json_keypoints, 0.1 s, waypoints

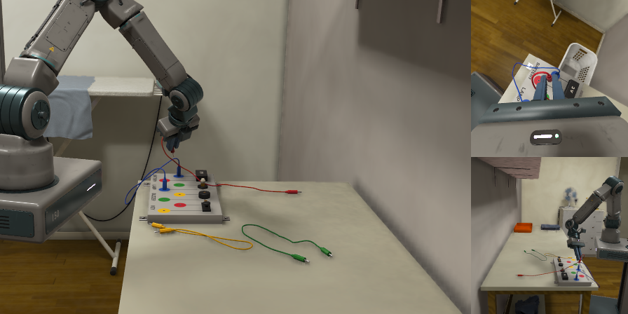R 292 451 137, -30 56 -77, 68 70 24, 10. Camera 747 -1270 605, -15 95 -27, 99 17 4
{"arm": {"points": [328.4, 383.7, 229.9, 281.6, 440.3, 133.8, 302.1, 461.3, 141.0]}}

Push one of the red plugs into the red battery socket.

{"arm": {"points": [320.8, 384.7, 178.0, 267.8, 441.7, 86.1, 283.9, 453.6, 86.4]}}
